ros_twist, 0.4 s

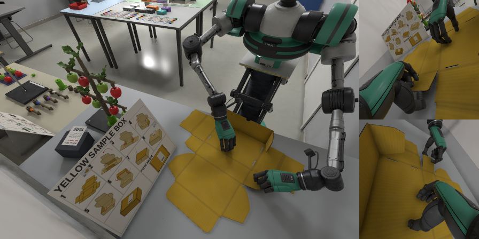R 535 34 797, 1 0 -100, 52 85 0, 57, tips 15 6 124, 21 77 125, 4 77 125, -12 81 121, -28 83 109. L 632 241 800, 15 -28 -95, -42 85 -32, 15, tips 14 -25 107, 17 -68 108, 6 -43 74, -10 -40 66, -22 -39 60. Base. Camera 1005 167 1497, -49 -44 -75, -61 79 -6

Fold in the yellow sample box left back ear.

right_twist: {linear: {x: 0.000, y: 0.000, z: 0.000}, angular: {x: 0.00, y: 0.00, z: 0.00}}
right_gripper: {position: 0.058}
right_thumb: {thumb_x: 0.001, thumb_y: 0.012, thumb_z: -0.001}
right_index: {index_x: 0.000, index_y: 0.002, index_z: 0.000}
right_middle: {middle_x: -0.003, middle_y: 0.005, middle_z: 0.001}
right_ring: {ring_x: 0.000, ring_y: 0.000, ring_z: 0.000}
right_little: {little_x: 0.000, little_y: 0.000, little_z: 0.000}
left_twist: {linear: {x: -0.001, y: -0.111, z: 0.066}, angular: {x: 0.28, y: 0.14, z: 0.00}}
left_gripper: {position: 0.014}
left_thumb: {thumb_x: 0.007, thumb_y: -0.001, thumb_z: -0.002}
left_index: {index_x: 0.000, index_y: 0.000, index_z: 0.000}
left_middle: {middle_x: 0.000, middle_y: 0.000, middle_z: 0.000}
left_ring: {ring_x: 0.000, ring_y: 0.000, ring_z: 0.000}
left_little: {little_x: 0.000, little_y: 0.000, little_z: 0.000}
cmd_vel: {linear: {x: 0.000, y: 0.000}, angular: {z: 0.000}}
